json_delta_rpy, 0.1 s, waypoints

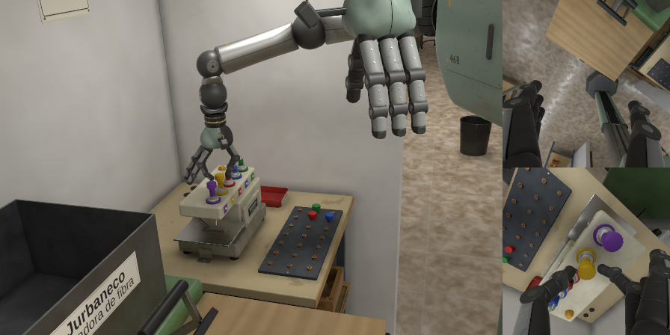R 590 -485 234, 2 0 -100, 98 22 2, 33, tips 0 -26 145, 23 94 136, 0 25 147, -23 90 139. L 443 301 624, 0 0 -100, 0 -100 0, 126, tips 0 76 145, 23 -74 147, 0 -74 147, -23 -74 147. Base. Camera 678 895 803, -12 -92 -37, -99 16 -7

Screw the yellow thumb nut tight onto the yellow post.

{"right": {"position": {"x": 0.7, "y": -0.7, "z": 1.1}, "rotation": {"roll": 0.1, "pitch": 0.0, "yaw": 26.5}, "thumb": {"thumb_x": 0.0, "thumb_y": 0.2, "thumb_z": -0.1}, "index": {"index_x": 0.0, "index_y": 7.1, "index_z": -5.8}, "middle": {"middle_x": 0.0, "middle_y": 0.2, "middle_z": 0.0}, "ring": {"ring_x": 0.0, "ring_y": 10.9, "ring_z": -8.5}}, "left": {"position": {"x": -0.4, "y": -0.1, "z": 0.2}, "rotation": {"roll": 0.0, "pitch": -0.1, "yaw": 0.0}}, "base": {"forward": 0.2, "left": 0.4, "turn_left": 0.0}}
